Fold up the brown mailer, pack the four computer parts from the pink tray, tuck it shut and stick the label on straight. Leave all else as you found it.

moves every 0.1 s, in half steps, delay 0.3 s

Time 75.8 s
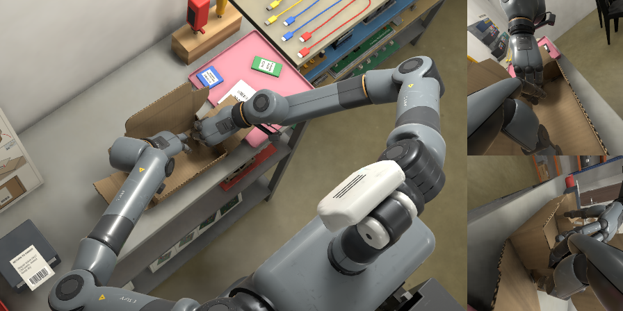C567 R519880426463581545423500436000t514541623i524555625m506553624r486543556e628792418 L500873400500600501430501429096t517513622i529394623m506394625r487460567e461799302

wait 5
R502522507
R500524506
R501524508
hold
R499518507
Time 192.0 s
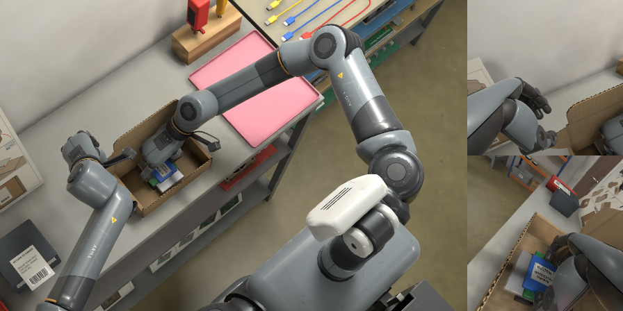C567 R493879398500600500416500446032t517513611i527579611m506545563r487542557e581777425 L461835388526594522565500424029t516476623i526430625m506430624r487459567e450786268

R500490500t500499501i500500501r500499500
R501488498t500499502i500501502r500499500
R501470498t500499502i500502503
R501456498t500496506i500506507m500499503r500499503
R501468498m500500506r500499505
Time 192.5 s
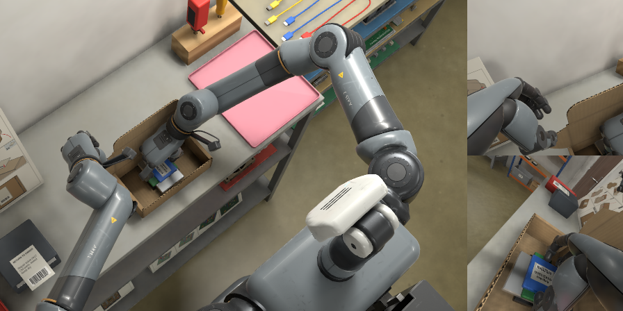C567 R493877398500600500416500447033t517512611i527580612m506545563r486543557e581776425 L461835388526594522565500424029t516476623i526430625m506430624r487459567e450786268

R503488500t500497504m500500506r500499507
R500498500t500498502i500501501m500500506r500499506
Rm500500505r500500505
Rm500499505
Rm500500503
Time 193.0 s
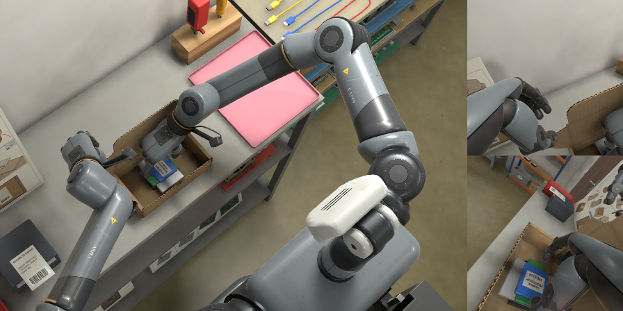C567 R493870398500600500416500447040t517508617i527586619m506544568r487541562e582770425 L461835388526594523565500424029t516476623i526430625m506430624r487459567e450786268

R511484499500506500500
R528458501500516500500
R541438504500524500500
R547434504500528500500
R536448502500522500500
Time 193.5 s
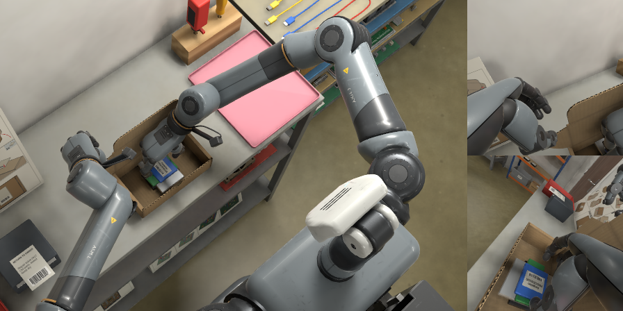C567 R494869398500600500415500448041t517507618i527586619m506544574r487541566e583769425 L461835388526594522565500424029t516476623i526430625m506430624r487459567e450786268

R516476500500510500500
R503496500
hold
hold
Rt500499500i500501501m500500501
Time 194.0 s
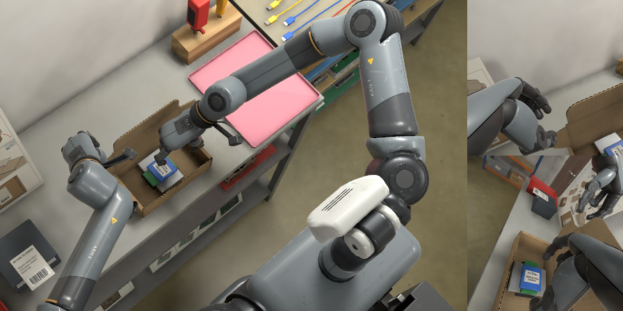C567 R503856398499600500406499465042t517507618i527586619m506544575r487541566e592753424 L462835388526594523565500424029t516476623i526430625m506430624r487459567e450786268

Rt500496503i500503503m500501512
Rt500489505i501513505m500510532
Rt500485504i502517503m500538546
Rt501486501i501511501m500560536
Ri500504500m500545518
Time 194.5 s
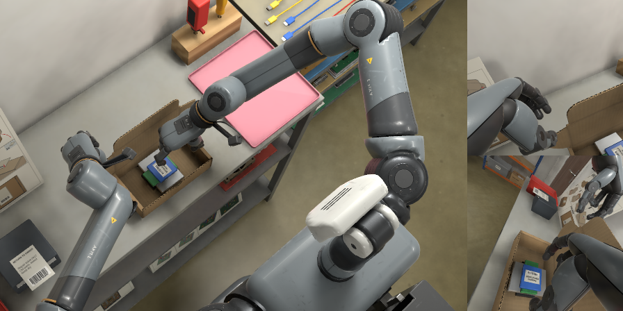C567 R503856399500600500407500465042t517506618i527587620m506544575r487541566e592753424 L461835388526594522565500424029t516476623i526430625m506430624r487459567e450786268

Rt500496499i500503500m500527502
Rm500512499
hold
Rt500499500i500501500m500504500
Re495492496
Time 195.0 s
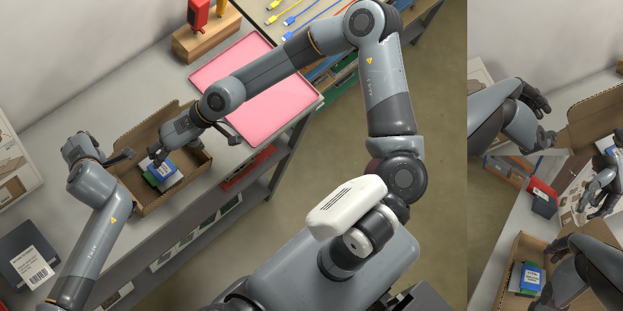C567 R503856399500600500407500464095t517489622i529603624m506598625r487541566e592753424 L461835388526594522565500424029t516476623i526430625m506430624r487459567e450786268

hold
R500500500e494484495
Re494484495
hold
hold
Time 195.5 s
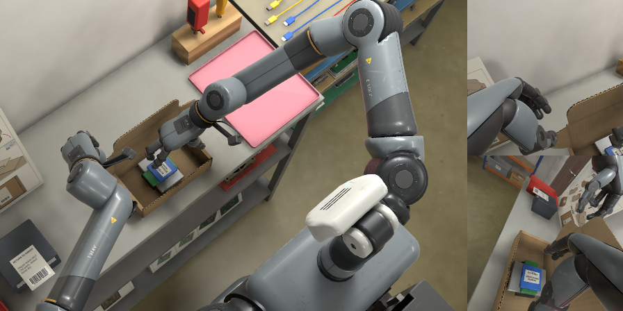C567 R503856399500600500407500464096t517487622i529606624m506607625r487541566e591752423 L461835388526594522565500424029t516476623i526430625m506430624r487459567e450787268

Re495492496
hold
hold
R500498500
hold
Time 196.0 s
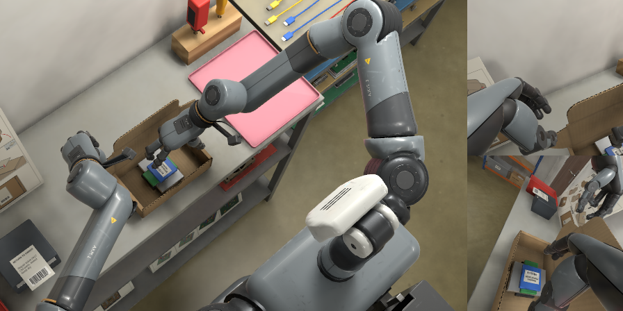C567 R503856399500600500407500464096t517487622i529605624m506607625r487541566e590749422 L461835388526594522565500424029t516476623i526430625m506430624r487459567e450786268

hold
Re510506504
Re516512506
Re500500500
Re500500500
R500502500e500500500
Re559570530
R500500497e575590536
